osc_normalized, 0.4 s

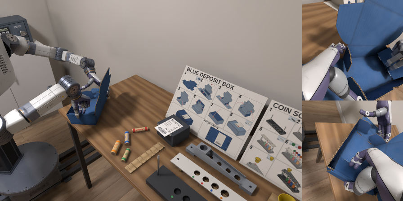R 555 -110 837, 0 -20 -98, 4 98 -20, 40, tips 15 19 124, 23 74 125, 6 74 124, -10 43 56, -22 42 51. L 570 86 832, -20 -82 -54, -98 14 15, 96, tips 15 37 106, 20 -133 105, 4 -130 108, -13 -131 104, -31 -125 84. Base. Camera 962 -979 1553, -3 81 -58, 100 4 0

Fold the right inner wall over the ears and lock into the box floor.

[0.000, 0.000, 0.000, 0.000, 0.000, 0.000, 0.49, 0.000, 0.000, 0.000, 0.000, 0.000, 0.000, 0.000, 0.000, 0.000, 0.000, 0.000, 0.000, 0.000, 0.000, 0.000, -0.003, -0.035, -0.055, -0.042, -0.151, 0.054, -1.00, 0.000, 0.000, 0.000, 0.003, 0.015, 0.015, 0.000, 0.000, 0.000, 0.000, 0.000, 0.000, 0.000, 0.000, 0.000, 0.000, 0.000, 0.000]
